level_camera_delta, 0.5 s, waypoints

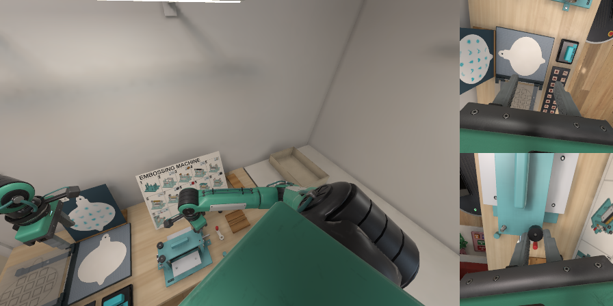R -141 707 315, 1 100 0, -68 0 73, 23. L -496 510 208, 0 100 0, 43 0 -90, 59. Base. Camera 844, 0 66 75, 100 0 0

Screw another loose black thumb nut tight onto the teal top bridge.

R494499498500479501515 L498500499500500500500 B500500500
